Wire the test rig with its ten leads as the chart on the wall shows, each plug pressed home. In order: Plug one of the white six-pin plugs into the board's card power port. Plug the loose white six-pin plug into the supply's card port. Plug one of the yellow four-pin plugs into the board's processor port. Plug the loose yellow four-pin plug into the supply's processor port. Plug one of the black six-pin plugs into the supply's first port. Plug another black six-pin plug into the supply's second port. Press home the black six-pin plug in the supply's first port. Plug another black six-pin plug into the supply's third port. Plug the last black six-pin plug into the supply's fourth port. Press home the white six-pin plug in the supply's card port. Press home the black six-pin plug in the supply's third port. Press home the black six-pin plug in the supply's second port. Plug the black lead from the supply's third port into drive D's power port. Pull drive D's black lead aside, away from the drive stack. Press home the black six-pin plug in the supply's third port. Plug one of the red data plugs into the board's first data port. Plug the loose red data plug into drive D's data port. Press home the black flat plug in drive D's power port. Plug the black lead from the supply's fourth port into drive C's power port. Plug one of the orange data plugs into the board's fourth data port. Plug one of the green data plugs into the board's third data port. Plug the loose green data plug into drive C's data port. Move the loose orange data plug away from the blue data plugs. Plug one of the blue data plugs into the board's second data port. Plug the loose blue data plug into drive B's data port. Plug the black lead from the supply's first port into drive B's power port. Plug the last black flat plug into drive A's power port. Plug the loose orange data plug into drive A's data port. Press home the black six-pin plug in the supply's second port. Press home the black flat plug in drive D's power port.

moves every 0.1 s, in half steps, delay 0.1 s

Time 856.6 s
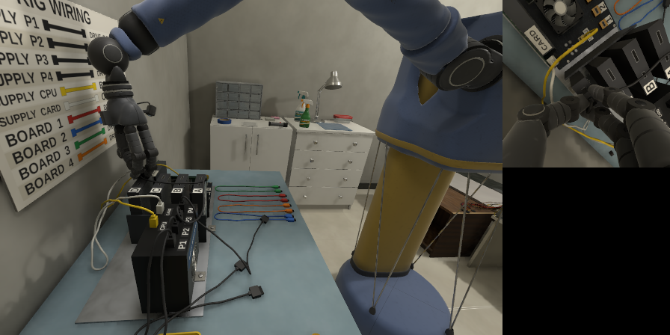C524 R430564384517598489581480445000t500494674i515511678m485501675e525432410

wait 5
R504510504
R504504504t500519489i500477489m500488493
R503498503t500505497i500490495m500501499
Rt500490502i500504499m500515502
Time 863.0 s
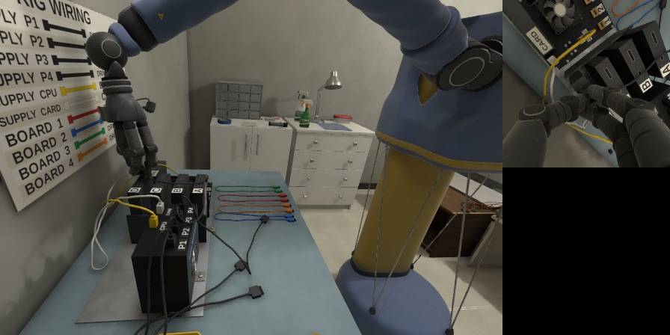C524 R430562384517598489581480445000t500492675i515511678m485499674e526431411

hold
R503510503
R504512504
R504512504
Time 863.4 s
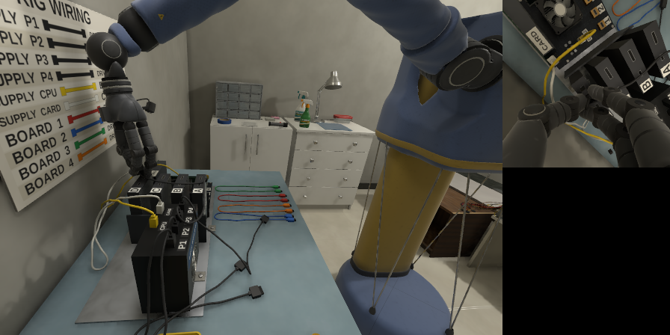C524 R430562384517598489581480445000t500493675i515511678m485499674e526431411

R503512503
hold
R504512501
hold
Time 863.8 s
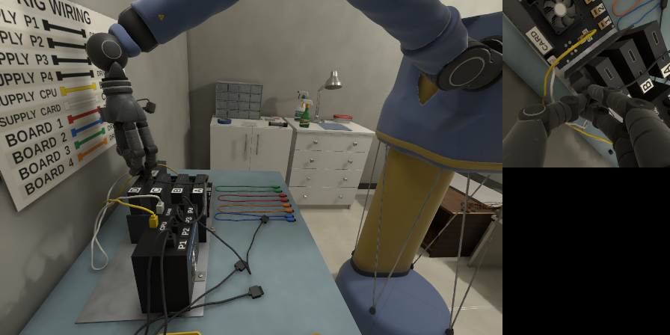C524 R430562384517598489581480445000t500493675i515511678m485499674e525431411

hold
hold
hold
hold
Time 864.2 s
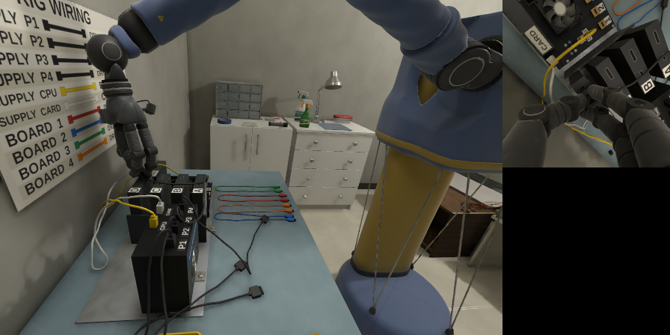C524 R430563384517598489581480445000t500493675i515511678m485499674e525432410

R503508503
hold
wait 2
R504502504
R504498504
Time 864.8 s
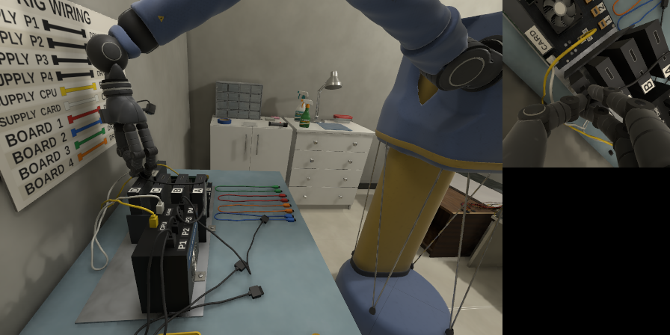C524 R430563384517598489581480445000t500493675i515511678m485499674e525432410

R503494503
R503492503
hold
hold
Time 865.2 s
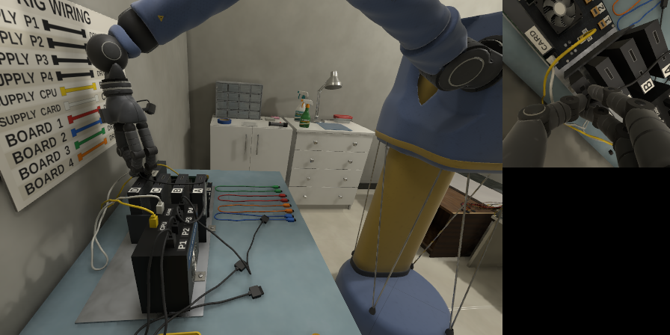C524 R430563384517598489581480445000t500493675i515511679m485499674e526431410

hold
R503492503
R503490503
hold
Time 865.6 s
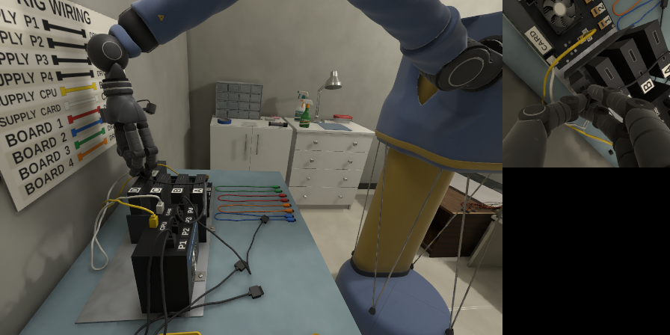C524 R430562384517598489581480445000t500492675i515511679m485499674e526430410

hold
Rt500526485m500486492
R506490503t500517490i500482491m500494496
R506484503t500500498i500498497m500510502
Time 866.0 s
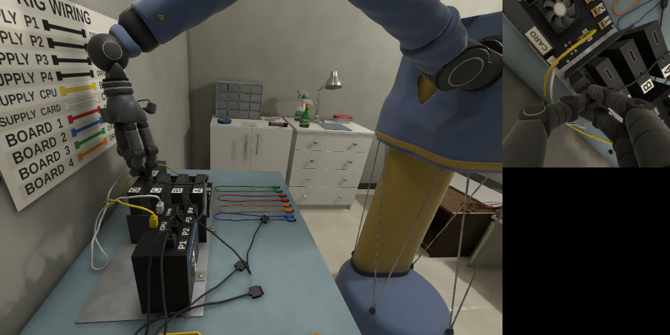C524 R430562384517598489581480445000t500492675i515511679m485499674e526430410

R506474503t500487501i500508499m500519503
R506458503t500485502i500510499m500522504
R508446503t500487502m500519503
R506432503t500495501i500504501m500508502
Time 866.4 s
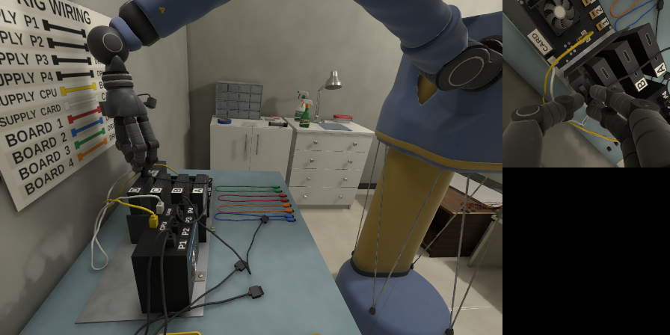C524 R431558384517598489581480445011t500482676i515516678m485514677e528427411

R506424503t500499500m500501500
R503448503t500501500
R503478503
hold
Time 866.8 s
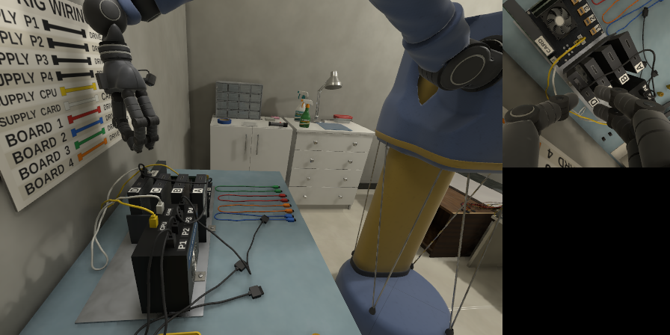C524 R431544384517598489581480445021t500477677i515521678m485522678e531419413

hold
hold
hold
hold
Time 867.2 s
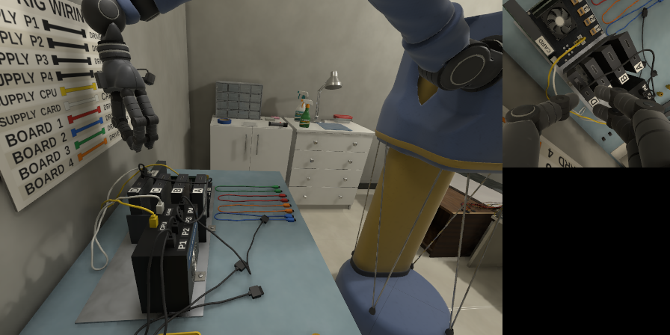C524 R431544384517598489581480445020t500478677i515521678m485521678e531419413

R506498503
hold
hold
hold
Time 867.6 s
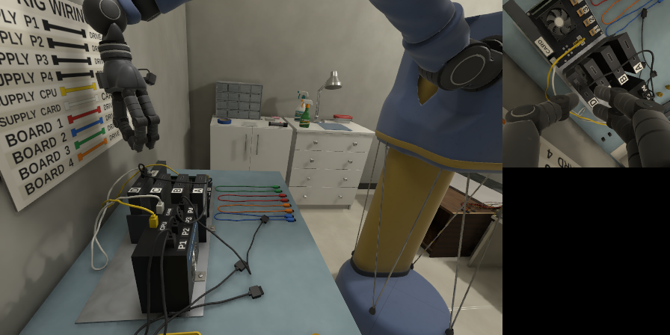C524 R432544385517598489581480445020t500478677i515521678m485521678e531419413

R527496496504486501500t500495500i500505500m500504500
R552494488510474504500e526496421
R565492481513468507500m500504500
R567492482511468506500
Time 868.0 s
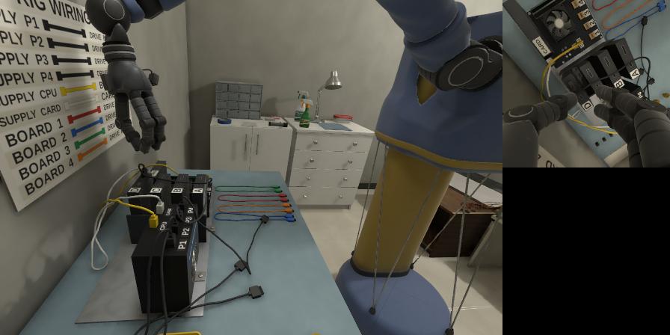C524 R437545383517598494586482453027t500475677i515524678m485524678e535416404

R565494487511468506500
R564498488511468506500
R567502485511468506500
R572508483511470506500
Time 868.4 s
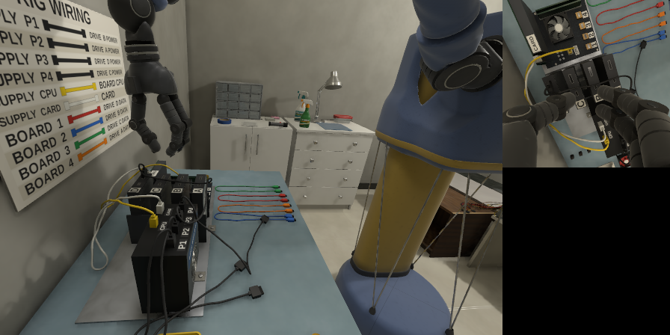C524 R450544380511599506596491474030t500473677i515525679m485526678e550412380

R574514481508472506500
R570520480507474507500
R564524482506478506500
R561526485506482506500
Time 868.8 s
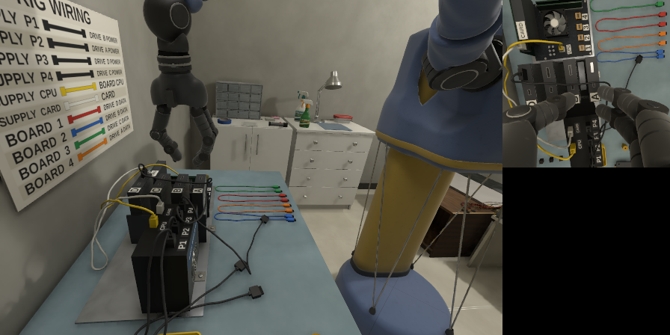C524 R465548375504599514600497495030t500473677i515526679m485526678e567413357

R547530491504486504500
R531530492503490503500
R517530497
R507526502
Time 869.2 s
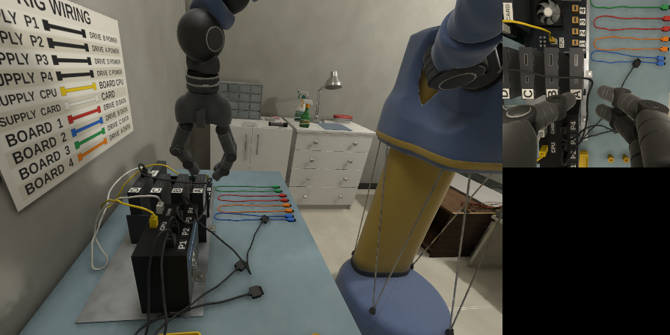C524 R475555372498599517600501506030t500473677i515526679m485526678e578418345

R503514503
hold
hold
hold
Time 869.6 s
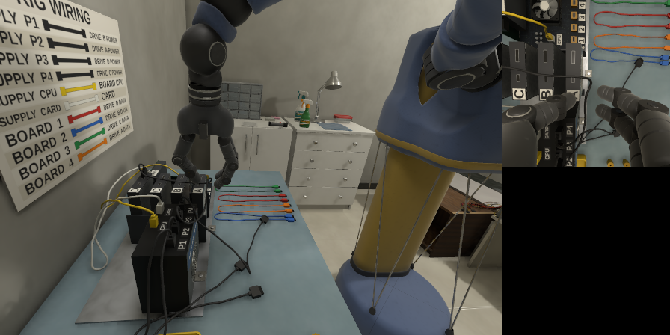C524 R476559372499598517600500506030t500473677i515526679m485526678e577421343

hold
hold
R500498503
R499498501
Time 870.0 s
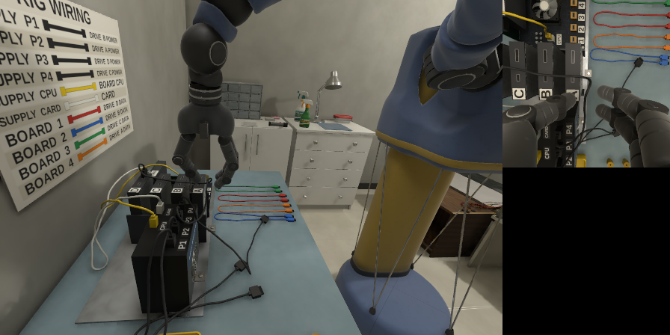C524 R476559372499598517600500506030t500473677i515526679m485526678e577421343

hold
hold
hold
R503504503
R503510503
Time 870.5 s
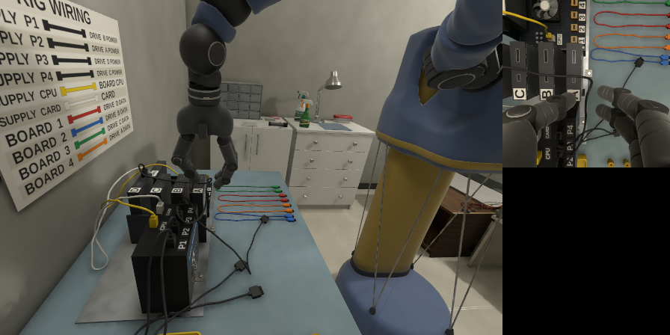C524 R475559372499598517600500506030t500473677i515526679m485526678e577421343

R503512503
R503510503
R503504503
R503498503
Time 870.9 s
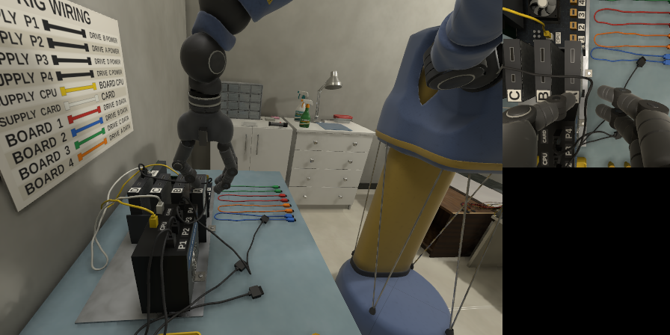C524 R475563372499598517600500506030t500473677i515526679m485526678e576423343

R503496503
hold
Rt500504500i500495500m500496500
Rt500505500i500494500m500495500
Rt500505500i500494500m500495500
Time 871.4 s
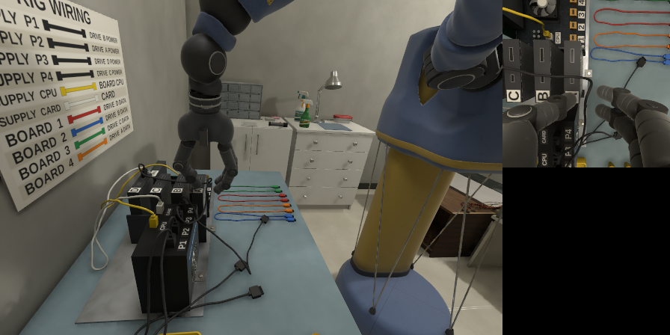C524 R475563372499598517600500506026t500475677i515523679m485524678e576423343

Rt500505500i500494500m500495500
Rt500505500i500494500m500495500
Rt500505500i500494499m500495500
Rt500505500i500494499m500495500
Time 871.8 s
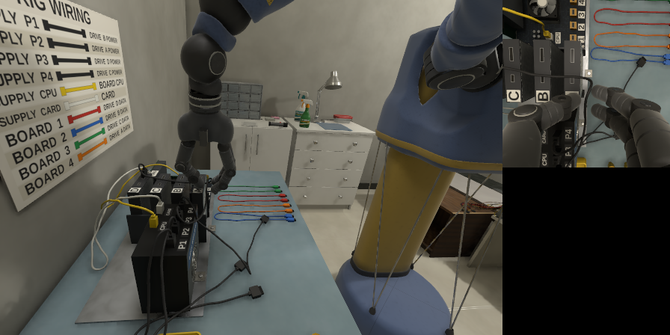C524 R475563372499598517600500506013t500482677i515516679m485518678e576423343

Rt500505500i500494500m500495500
Rt500505500i500495500m500495500
Rt500505500i500495500m500495500
Rt500505500i500494500m500495500
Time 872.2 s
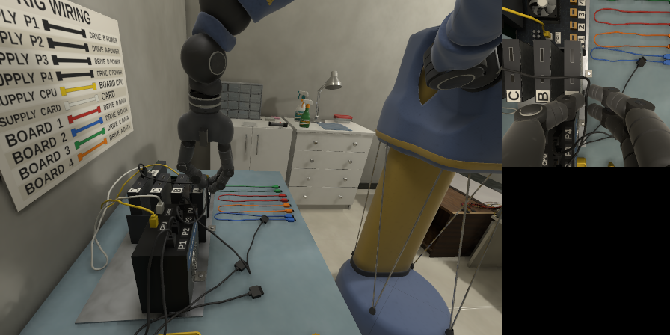C524 R475563372499598517600500506001t500487677i515510678m485512678e576423343

Rt500506500i500494500m500494500
Rt500506499i500494499m500494499
Rt500502499m500493499
Rt500506498m500495498
Rt500509496i500493497m500494497
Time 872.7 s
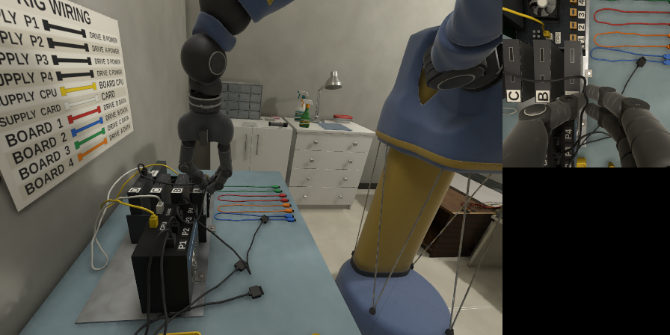C524 R475563372499598517600500506000t500489678i515506679m485508679e576423343

Rt500511495i500492496m500493496
hold
Ri500493497
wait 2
R499468499500496500500
R493440496499492501500
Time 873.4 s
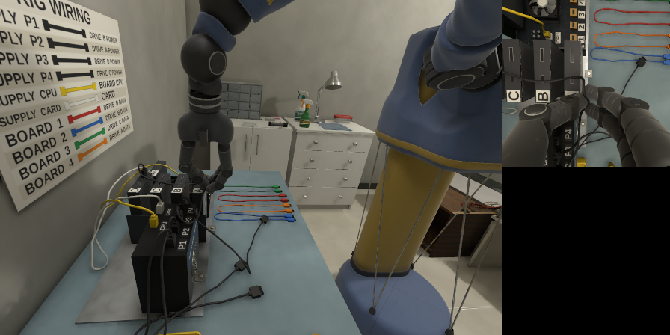C524 R475563372499598517600500506000t500491677i515504678m485508678e576423343

R492428494497490503500
R489430494497490503500
R482430490497488503500
R475430486497488503500
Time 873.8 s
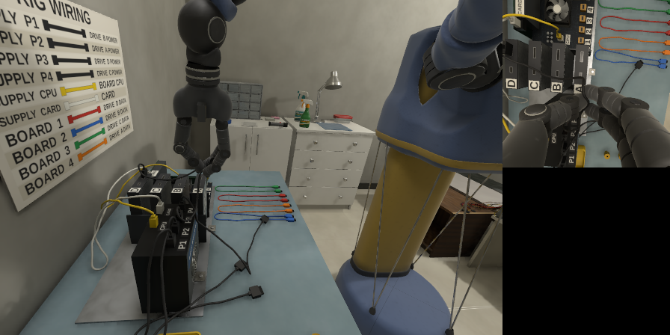C524 R473549371496599516599502513000t500491677i515504678m485508678e580416344

R468432478497488503500
R458432474497488503500e480482528
R452436468497486503500e471488531
R447440465496486504500e466494531
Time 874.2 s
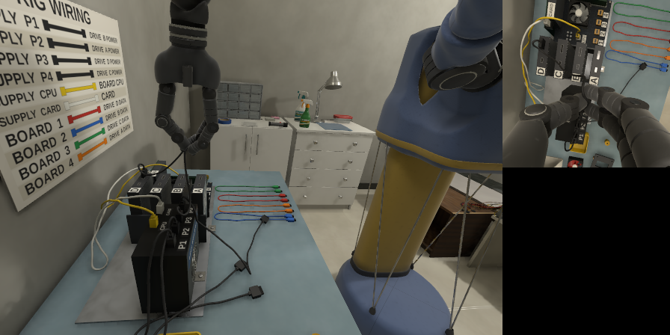C524 R466535366493599513597504522000t500491677i515504678m485508678e580411348

R441452460496484504500e457506531
R437464455496482504500
R436482451494482506500
R434496447494482506500
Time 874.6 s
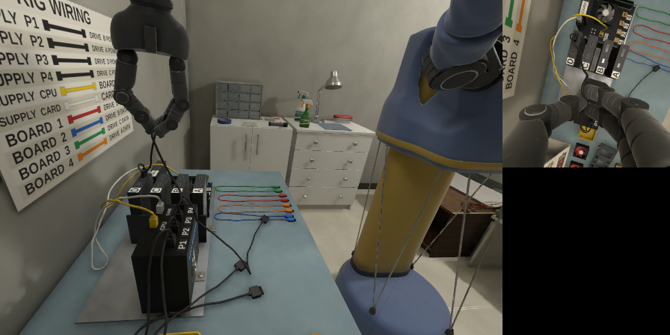C524 R452525356489599510594507533000t500491677i515504678m485508678e573410354

R437512450493482504500
R440524453493484504500
R447532457493486504500
R455538460493486504500
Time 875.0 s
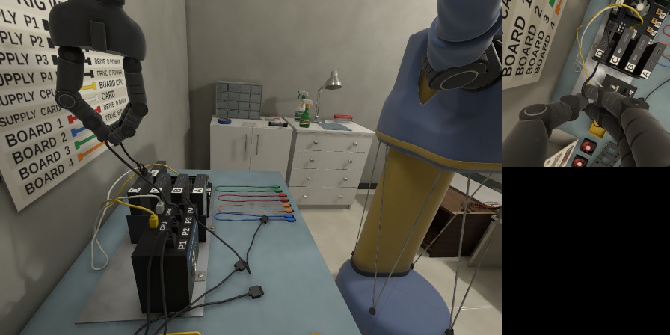C524 R438528345486599505589510545000t500492677i515504678m485509678e562417359

R466546466494488506500
R475552471496490504500
R481554474494492503500
R483550480494492503500
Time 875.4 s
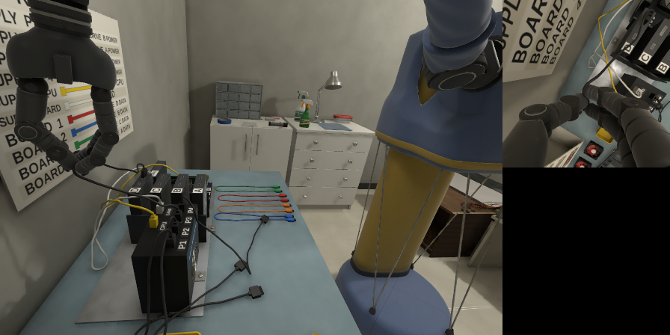C524 R429538336484599501584513553000t500492677i515504678m485509678e554428360

R490530490t500508497
hold
hold
hold
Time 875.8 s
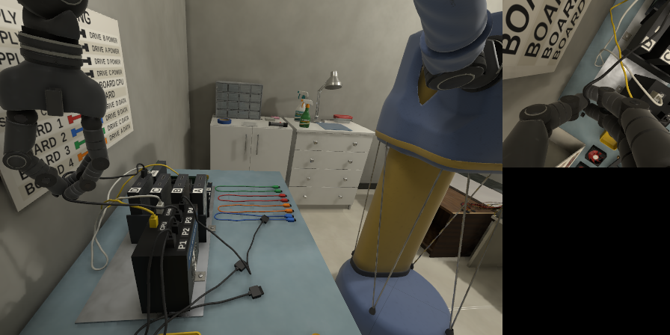C524 R426546333483599499582514555000t500492677i515504678m485509678e551434360

hold
hold
R501498501
R503498500
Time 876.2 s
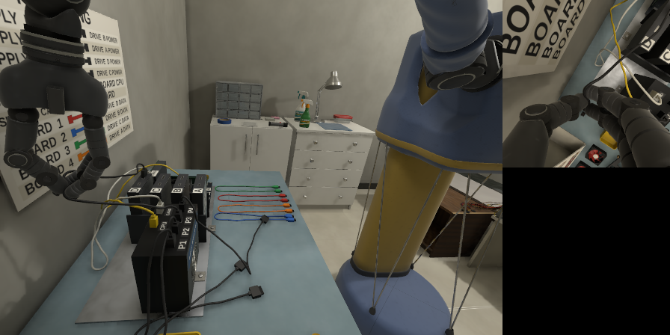C524 R427546333483599498582515555000t500492677i515504678m485509678e551433360

hold
hold
hold
R494512506
